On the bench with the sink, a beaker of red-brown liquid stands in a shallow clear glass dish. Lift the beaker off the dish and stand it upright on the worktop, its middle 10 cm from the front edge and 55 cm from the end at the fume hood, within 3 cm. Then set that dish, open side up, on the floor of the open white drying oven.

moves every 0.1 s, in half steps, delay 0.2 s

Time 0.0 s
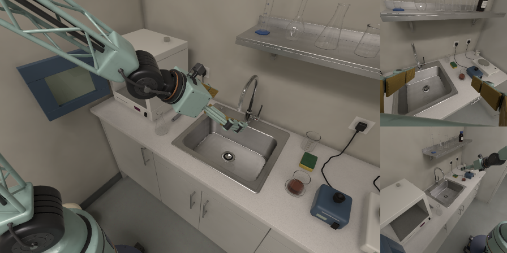C543 R531606390573558537540508409176e391481314

hold
R506504499500502500497
R515512495499502502491
R529524493499506504500
R544536488499508504491
R558548485498512506500
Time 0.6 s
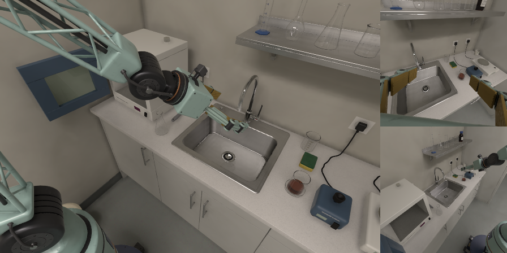C543 R534608389573559535538508408167e394481316

R572560480496516507489
R579568478496518507500
R582572477496518507489
R582572477496520507500
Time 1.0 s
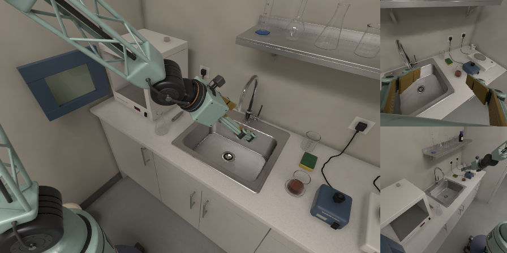C543 R548620386573563527528508404148e412483325

R581574479496520507489
R581578479496520507500
R579580478494520506488
R575580480494520506500
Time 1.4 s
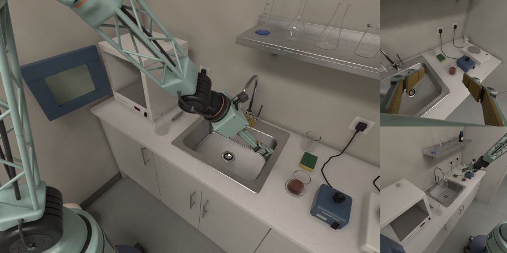C543 R565636381571569516515507401128e434489334

R571582482494520506496
R570584484494518506500
R564584487494516506500
R553576489496514507500
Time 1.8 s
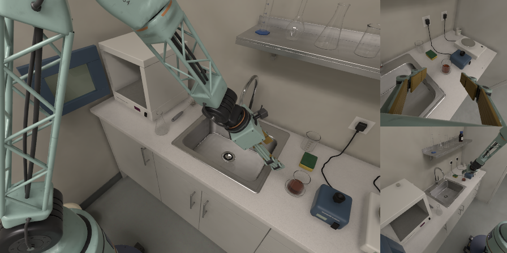C543 R581653377568573504501504400115e456499343

R543568492496510507500
R529552495495506504500
R517536497497504501500
R507518500500504500500
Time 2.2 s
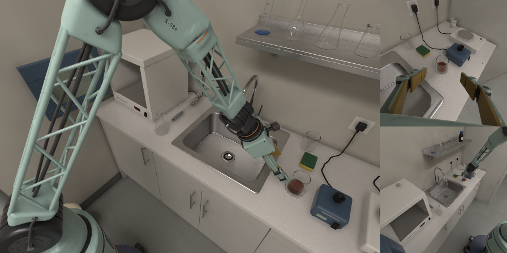C543 R591668376564577496494500400115e471509350

R503506499500502500500
hold
hold
R500500500
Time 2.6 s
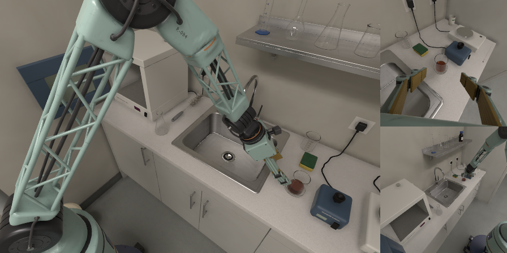C543 R592671375564577495492500400115e473511351

R508506503
R518514502
R531526504
R542534506
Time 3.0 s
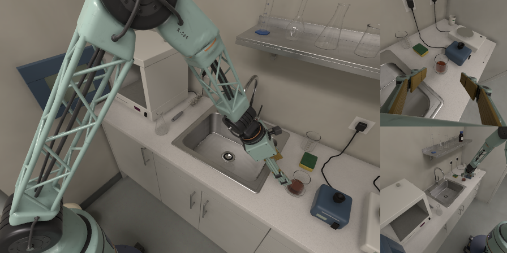C543 R593672376564577495492500400115e475512351

R554544509
R560552511
R563556510
R561556506
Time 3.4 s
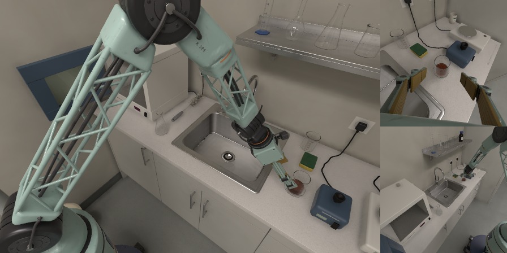C543 R604681377563577494492500400115e486521354

R557554501
R552552498501498498493
R542544499
R532534499501500498480
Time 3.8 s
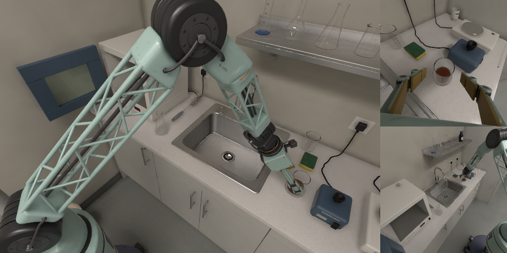C543 R616693378563577495492500400115e498532356

R523522501501500496500
R517516499
R510510499
hold
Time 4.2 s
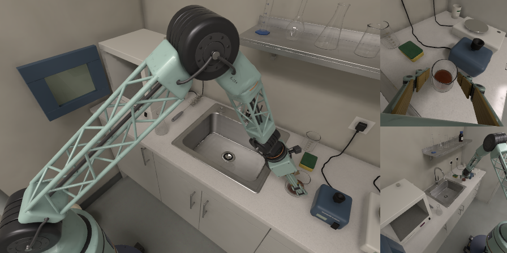C543 R621700377564577495492500400095e503538357

hold
R500500500500500500467
hold
hold
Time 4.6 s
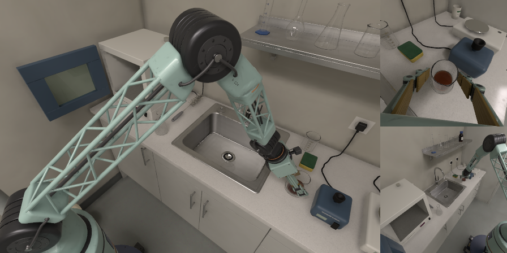C543 R621700377564576495492500400095e504539357

hold
hold
hold
hold
